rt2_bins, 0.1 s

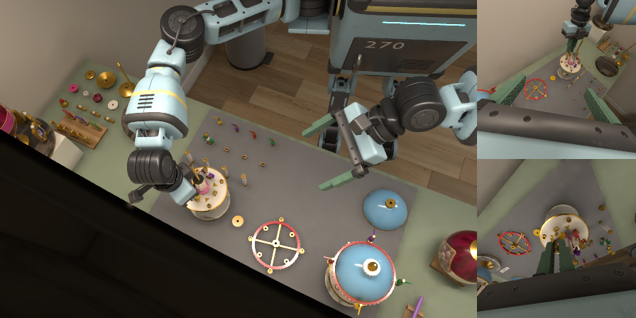R 519 -499 196, -11 15 -98, -67 -74 -4, 10. L 477 -208 367, 26 -72 -64, -94 -34 0, 110. Base. Camera 791 -258 1051, -39 -14 -91, -14 99 -9

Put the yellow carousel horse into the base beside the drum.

0 128 128 126 129 129 128 238 128 128 128 128 128 128 0 128 128 128
